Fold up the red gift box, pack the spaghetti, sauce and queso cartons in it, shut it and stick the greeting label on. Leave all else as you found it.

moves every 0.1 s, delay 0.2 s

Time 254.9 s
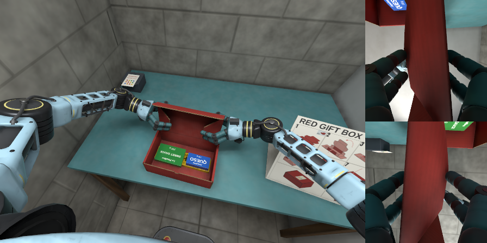C552 R527629341409532527473505404050t519468631i519534631m481536632r481467631e603591256 L490629351592531476527495596050t519532631i519466631m481465631r481533631e415571304 E513552

R508499496497500490500i500499500m500497499 L491499500503499510500i500501500
R508499496497500490500 L491499500503500510500m500502500
R508499496498500490500i500501500 L491499500503500510500i500499500m500503500
R508499495498500490500m500498500 L491499500503499510500m500503499
R508499495497500490500m500498500 L491498499503499510500
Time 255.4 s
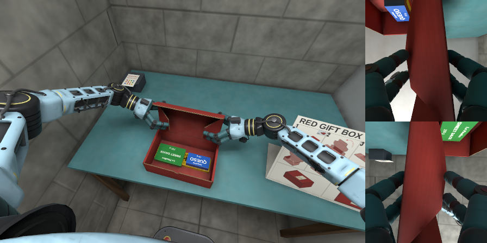C552 R530629340415545527473505404048t519468631i519532631m481533631r481467631e608585257 L486629352587544478527495596047t519532631i519468631m481466631r481532632e410565303 E513552

R508499495497500490500 L492498499503499510500r500500499
R506499496498500492500m500498500 L493499499502500508500
hold
Lm500501500
Lr500499500
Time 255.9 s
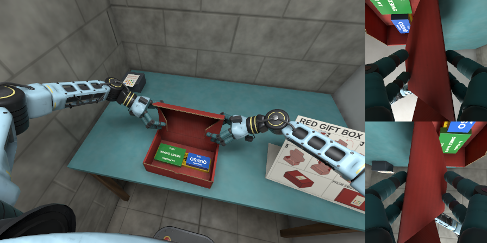C552 R533629338421556525473505404048t519468631i519532631m481532631r481467631e611581258 L483629352581556481526495596048t519532631i519468631m481468631r481533631e408561302 E513552

L500499499
R500499499m500499500 Lr500498500
hold
Lm500501501
hold
R500499498
hold
Rm500499500 Lr500498500
R500499499m500500501
hold
Lm500500499
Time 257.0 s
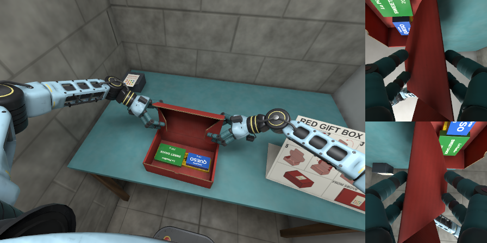C552 R533629338422557525473506404048t519468631i519532631m481532631r481467631e611580257 L482629352580557481527495596048t519532631i519468631m481468632r481532631e408560302 E513552

R502499498t500493500i500507500m500507500r500494500 L498500498
R509499492t500492500m500509499r500493500 L490500497
R516500486i500506500m500510499 L480500497
R523500484m500507499 L473499498r500499500
R526500484m500501500 L470499499m500501500
R528500486i500501500m500498500 L470499501
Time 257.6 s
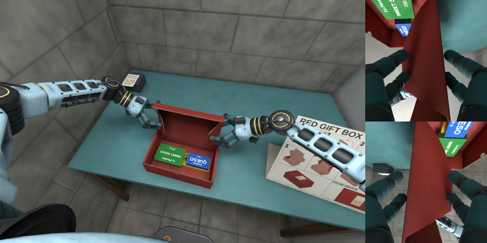C552 R537629335422557525473506404062t519461631i519539631m481541631r481461631e613579255 L478629351580557481527495596048t519532631i519468631m481467631r481532631e406560301 E513552

R528500487 L470500503
R528500488 L470500504
R527495488499500499500 L469500502500500501500r500501500
R525480488496500493500 L465498494501500504500r500501500
R521462488494500486500 L462497486502500509500
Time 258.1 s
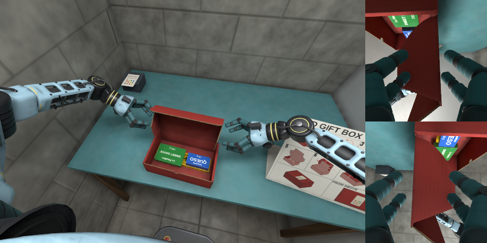C552 R548629330422557525473506404063t519460631i519539631m481541631r481461631e618578248 L466629353580557481527495596048t519532631i519468631m481468631r481531631e403561299 E513552

R518449488492500481500 L467495480503500514500m500499500e477481481
R514446488491500478500 L475494479504500518500
R509447491490500478500 L484493480504500520500
R503450494490500478500 L488493481505500521500
R493455499490499478500 L491493482505500522500
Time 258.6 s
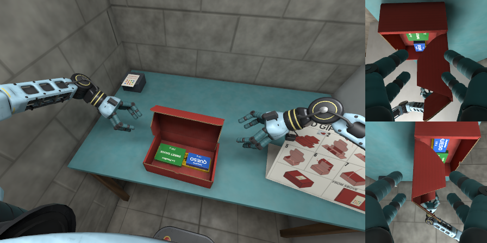C552 R557613326436575520473503404063t519460631i519540631m481540631r481460631e624567245 L452628348570570484527496596048t519532631i519468631m481468631r481532631e395556292 E513552

R482459503489499478500 L491492482505500522500
R468465507489498479500 L492492482504499521500
R456471512488498479500e455472562 L492493482504499521500
R446480517489498479500 L492493483504500521500
R442489523489498480500 L492493483505500522500
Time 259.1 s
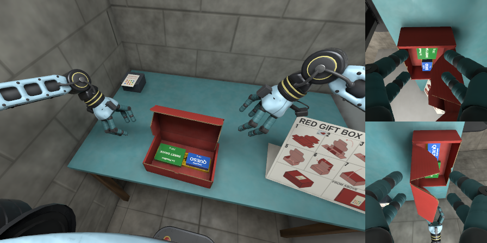C552 R551596326462592506475496403063t519460631i519540631m481540631r481460631e618556258 L447626340545589490527497596048t519532631i519468631m481467631r481532631e388550283 E513552

R441500528491499482500 L492493483505500522500
R443509531492499484500 L493493482505499522500
R445517533494500486500 L493493482504500521500
R451520531495500488500 L494494483504500520500
R467515521498500492500 L496496488503500514500
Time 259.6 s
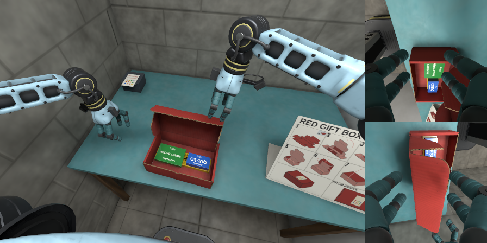C552 R529594337488599490475487404063t519460631i519540631m481540631r481460631e590547282 L444623333515599497527499596048t519532631i519468631m481467631r481532631e387549279 E513552

R483508510
hold
hold
hold
R501500499
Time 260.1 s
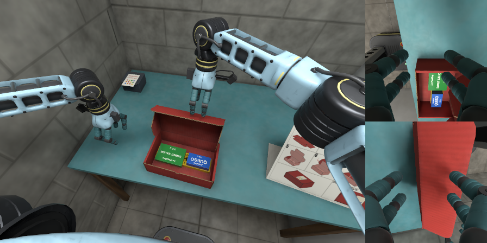C552 R518599344497599486474485405063t519460631i519540631m481540631r481460631e565547288 L442622330500600500527500596048t519532631i519468631m481467631r481532631e387548280 E513552

hold
R500501499
R501506499
R501512499
R500518493499500501500
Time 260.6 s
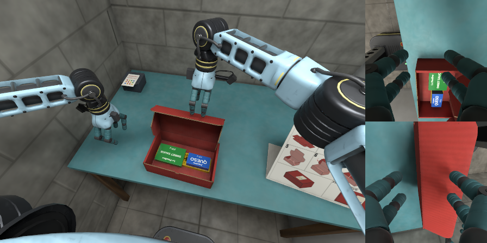C552 R518600344497599486473486405063t519460631i519540631m481540631r481460631e564547288 L442622330500600500527500596048t519532631i519468631m481467631r481532631e387548280 E513552

R498520486497500501500
R496521481496500501500
R496521480496500501500
R497522483495500501500
R498521486495500502500
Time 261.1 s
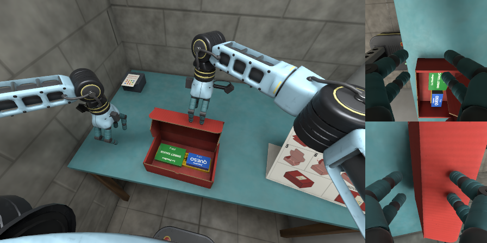C552 R517607340496598483474483405064t519460631i519540631m481540631r481460631e566551288 L442622330500600500527500596048t519532631i519468631m481467631r481532631e387548280 E513552

R498522489494500502500
R498521490495500502500 L501499499
R498520488
R498518486m500499500
R497518484
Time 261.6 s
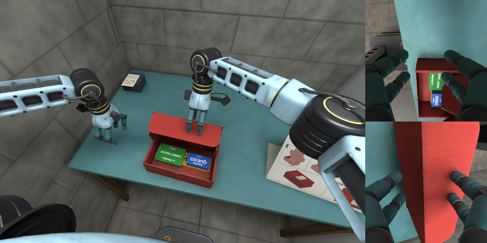C552 R516616335493597476474475407064t519460631i519541631m481541631r481460631e566556288 L442622330500600500527500596048t519532631i519468631m481467631r481532631e387548280 E513552

R497517484
R497518484i500498500m500498501
R497518484502500499500
R497519482509500497500m500497501
R496520480516500495500
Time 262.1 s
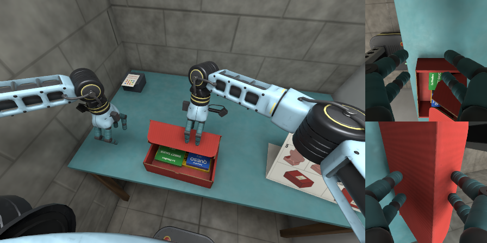C552 R514623330493597475474474407065t519460631i519542631m481542631r481460631e570560288 L442622330500600500527500596048t519532631i519468631m481467631r481532631e387548280 E513552

R496521478521500494500i500496500m500496500
R496519479521500495500m500495500
R497513485515499497500i500496501m500495500
Rm500495500
hold
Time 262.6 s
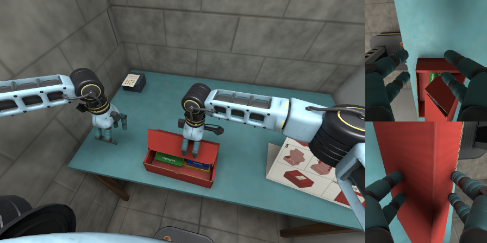C552 R512631322500600497473497404065t519460631i519541631m481541631r481460631e577561286 L442622330500600500527500596048t519532631i519468631m481467631r481532631e387548280 E513552

R501501499501500500500t499501500i500497500
hold
hold
Ri500497500
Rr500502500 Le500503501
Rt500501500e499501500 Le499509499
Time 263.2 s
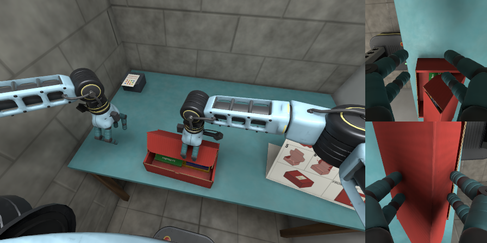C552 R512632321501600502474502404064t518460631i519540631m481540631r481459631e578560286 L442622330500600500527500596048t519532631i519468631m481467631r481532631e387548280 E513552

Re499500500 Le499514498
Rm500496499e499500500 Le499515498
Le500514497
Le500514497
Rt501502500r500503499 Le500514497
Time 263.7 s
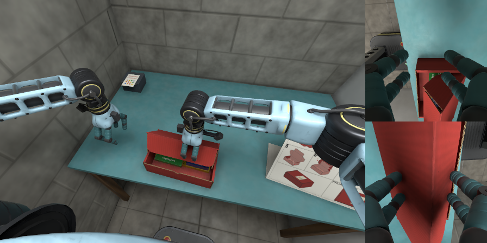C552 R512632321501600502474502404064t518460631i519540631m481540631r481459631e578560286 L442622330500600500527500596048t519532631i519468631m481467631r481532631e387551280 E513552

Le500514497
Le501515498
Rm500497500 Le501515498
Le501518497
Rr500502500 Le502520497
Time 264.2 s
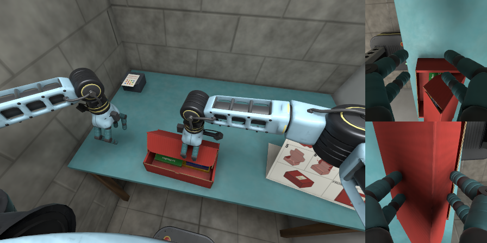C552 R512632321501600502474502404064t519460631i519540631m481540631r481460630e578560286 L442622330500600500527500596048t519532631i519468631m481467631r481532631e386558278 E513552

Rm500497501r500502501 Le503523497
Le504526496
Rr500503501 Le506532495
Rt499502500 Le510538494
Ri500497499 Le515545493
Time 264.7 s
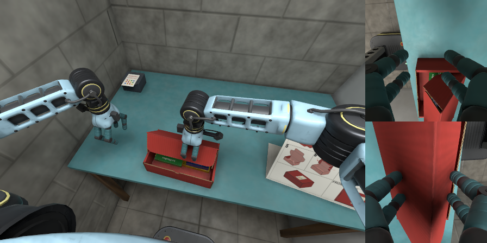C552 R512632321501600502474502404064t519460631i519540631m481540631r481460631e578560286 L442622330500600500527500596048t519532631i519468631m481467631r481532631e387565277 E513552

Le521552492
Le525552492
Le521538495
hold
hold
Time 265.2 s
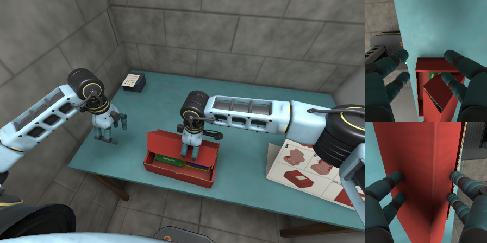C552 R512632321500600502474502404063t518460631i519540630m481540631r481460631e578560286 L442622330501600500527500596048t519532631i519468631m481467631r481532631e393583274 E513552

Ri500498501
hold
hold
R503494506493500502500t501501500m500497499 L501504499507502498500t500495500i500505500m500505500r500495500e488490490
R505487513485500504500i500497500 L502509500514505495500e479484478
R506482519479501505500r500502499 L502513500519507493500t500495500i500505500r500495500
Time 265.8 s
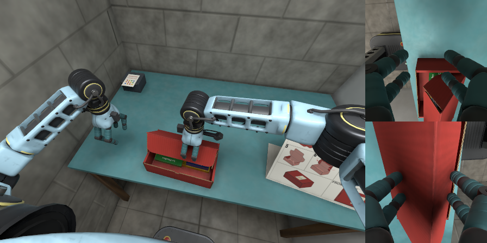C552 R512632321500600502474502404064t518460631i519540631m481540631r481460631e578560286 L442622330500600500527500596048t519532631i519468631m481467631r481532631e396588273 E513552

R507480520478501506500 L503514500521508491500t500495500i500505500m500505500r500495500
R507478520485500505500 L503514500522508491500t500495500i500506500r500495500
R507477521493500503500r500502500 L504514500522508491500t500495500i500506500m500505500r500495500
R507476521 L505513499522507491500t500495500i500506500m500504500r500495500
R507476521502500500500r500500501 L506512499522507491500t500495500i500506500m500504500r500495500
